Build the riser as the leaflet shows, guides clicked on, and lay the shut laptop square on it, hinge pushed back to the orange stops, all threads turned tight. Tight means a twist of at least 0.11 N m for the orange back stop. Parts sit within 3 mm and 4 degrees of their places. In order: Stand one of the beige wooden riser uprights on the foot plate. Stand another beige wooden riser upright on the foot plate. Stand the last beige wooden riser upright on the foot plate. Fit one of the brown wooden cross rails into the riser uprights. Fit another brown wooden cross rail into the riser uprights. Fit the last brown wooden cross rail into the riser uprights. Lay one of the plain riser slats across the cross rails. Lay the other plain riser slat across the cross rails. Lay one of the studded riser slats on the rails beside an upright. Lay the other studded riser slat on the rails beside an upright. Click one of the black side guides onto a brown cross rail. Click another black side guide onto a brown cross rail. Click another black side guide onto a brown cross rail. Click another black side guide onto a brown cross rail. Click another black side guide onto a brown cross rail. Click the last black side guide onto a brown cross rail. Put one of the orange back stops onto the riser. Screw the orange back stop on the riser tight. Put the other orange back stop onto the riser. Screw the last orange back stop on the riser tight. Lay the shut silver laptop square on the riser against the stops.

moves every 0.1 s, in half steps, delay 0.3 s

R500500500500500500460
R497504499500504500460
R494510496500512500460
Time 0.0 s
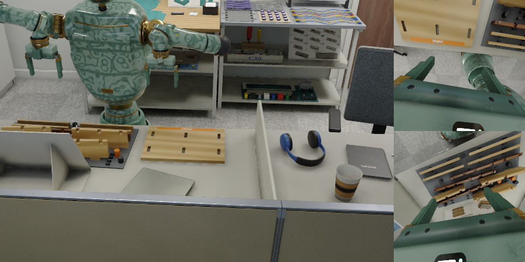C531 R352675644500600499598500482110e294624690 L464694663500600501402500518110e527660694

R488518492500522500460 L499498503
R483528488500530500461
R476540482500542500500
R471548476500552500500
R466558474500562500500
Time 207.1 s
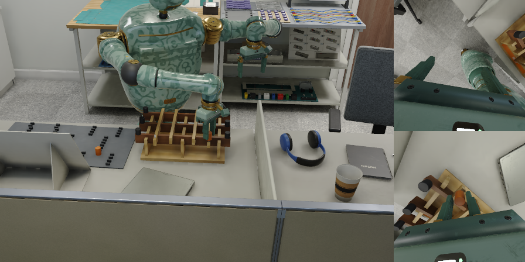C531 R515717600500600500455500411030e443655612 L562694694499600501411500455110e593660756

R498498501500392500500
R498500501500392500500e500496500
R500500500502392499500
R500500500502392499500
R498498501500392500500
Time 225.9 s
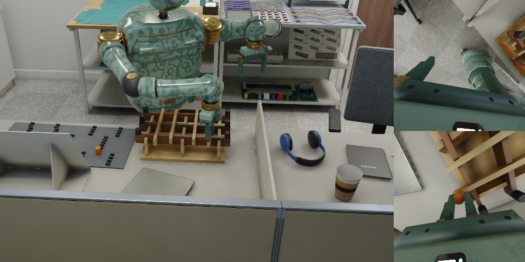C531 R515717600500600500535500594022e443669613 L562694694499600501411500455110e593660756

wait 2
R498500501498500501516
hold
R498500501
R498500501500498500500
R500496500
R500474500
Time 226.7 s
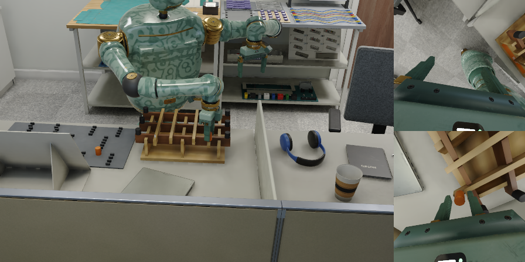C531 R515718600500600500535500594038e443669613 L562694694499600501411500455110e593660756

R495452503500496500500
R473454504500482500500
R448472506500466500500
R420490508501450502500
R404498511501438502500
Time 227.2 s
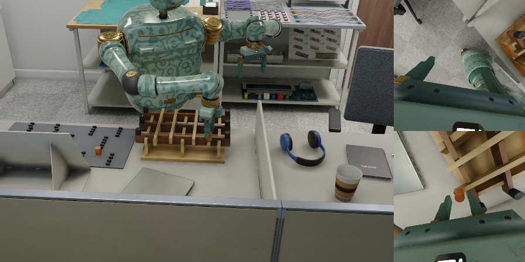C531 R514711600500600500532500595038e441665611 L562694694499600501411500455110e593660756

R394500514503430501500
R389500513503426501500
R387502512503424501500
R387502512503424501500
R387502512503424501500
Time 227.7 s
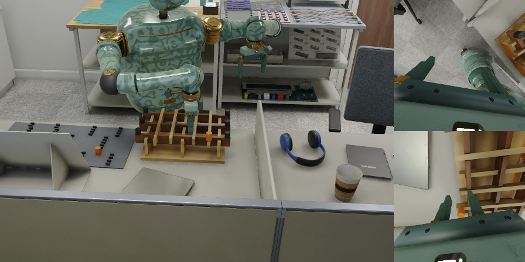C531 R491709602501600499480501598038e415663604 L562694694499600501411499455110e593660756

R387500512501426502500
R385500513501426502500
R388500514503424501500
R388502514503424501500
R389502512501424502500
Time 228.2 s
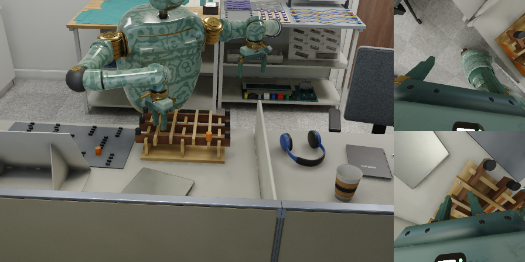C531 R461710605501600499422501563038e385659608 L562694694499600501411499455110e593660756

R387502512501424502500
R388500514503426501500
R389500513502426499500
R391504513500426500500
R399514511500432500500
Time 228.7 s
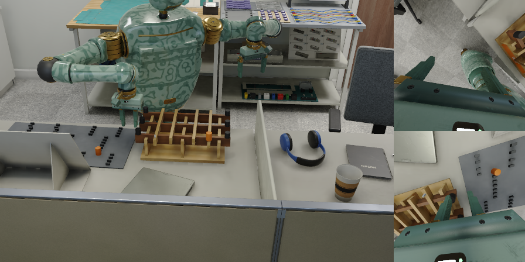C531 R428710608500600500400500492038e357657624 L562694694499600501411499455110e593660756

R412528510501440502500
R437560507501458502500
R462584504500476500500
R484580503500490500500
R495558503
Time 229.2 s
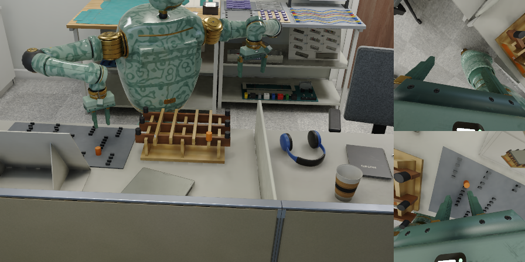C531 R406715610500600500419500442038e340658645 L562694694499600501411500455110e593660756

R499530503
R498510501
R500500500500500500500
hold
R500502500
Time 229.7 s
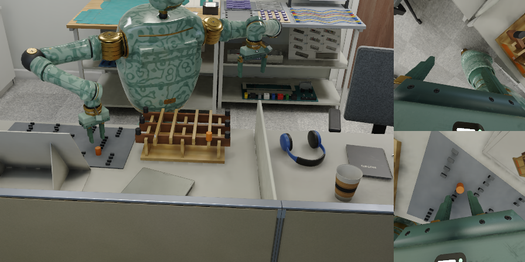C531 R402731611500600500423500436038e340659646 L562694694499600501411500455110e593660756

R499514498
R498528496500498500500
R498540496
R499544498
R500538500
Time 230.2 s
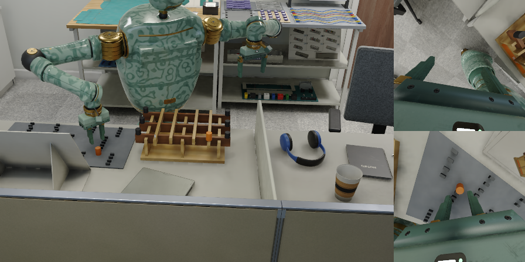C531 R402733610500600500423500436038e341659644 L562694694499600501411500455110e593660756

R501530502
R498516501
R498504501
hold
hold
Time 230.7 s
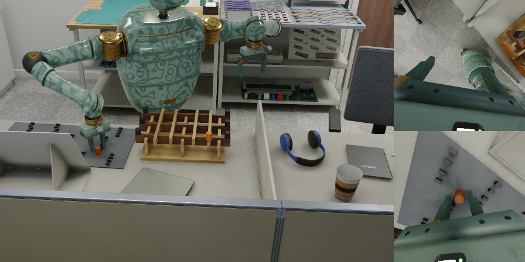C531 R402743610500600501424500435038e343661642 L562694694499600501411500455110e593660756

R500500500500500500462
hold
hold
hold
R500494500
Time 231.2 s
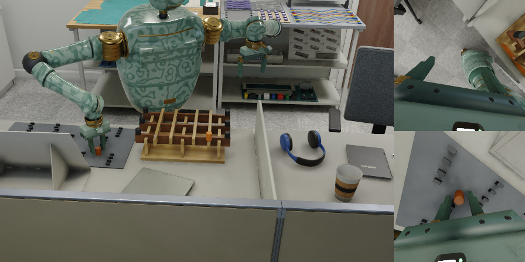C531 R402743610500600500424500435022e343660642 L562694694499600501411500455110e593660756

R500472500
R500446500
R500418500
R503398501500498500500
R511392499500488500500
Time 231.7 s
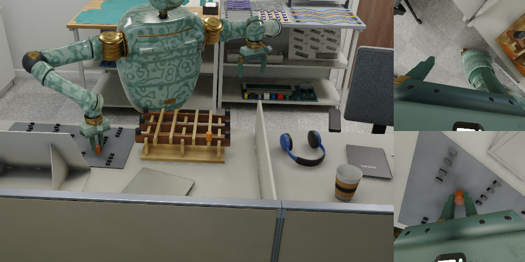C531 R402737610500600500424500435022e341659644 L562694694499600501411500455110e593660756

R519400498501476502500
R533432496501456502500
R548464493502438499500
R558484491502424499500
R562490491500418500500e542496439
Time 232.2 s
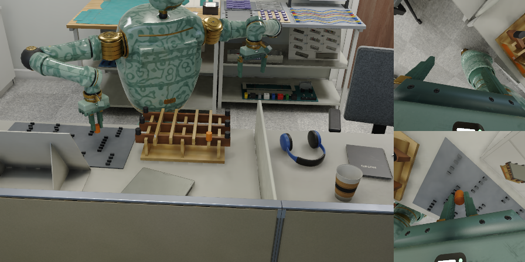C531 R406713609500600499437499423022e341657643 L562694694499600501411500455110e593660756

R565492492500416500500e546490442
R565490492499416498500e550488446
R565492492499416498500e547490450
R565492492499416498500
R565492492502416499500
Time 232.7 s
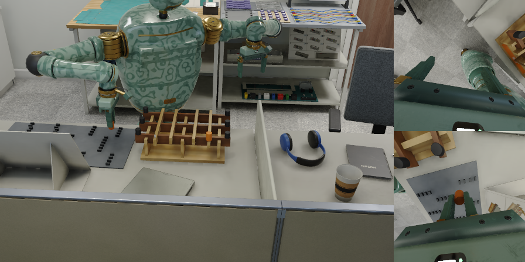C531 R423709607500600500506500400022e353656628 L562694694499600501411500455110e593659756

R565492492502416499500
R563492493499416498500
R563492493499416498500
R565492492499416498500
R564492490501416497500
